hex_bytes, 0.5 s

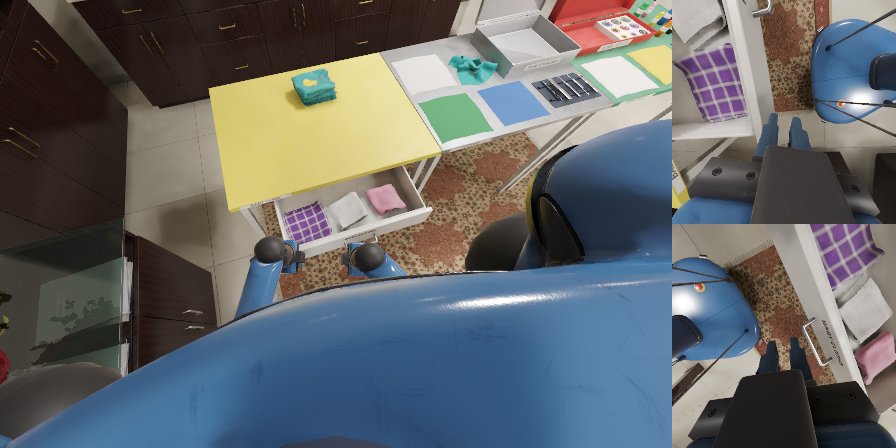R 43 804 236, -17 95 25, 0 -26 97, 19. L -128 800 233, 16 97 17, -1 18 -98, 19. Base. Camera 1637, 0 91 42, 100 0 0

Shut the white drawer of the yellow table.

5CF8C68FE4D48865F5A957FE7FA800800800800CBD800800800
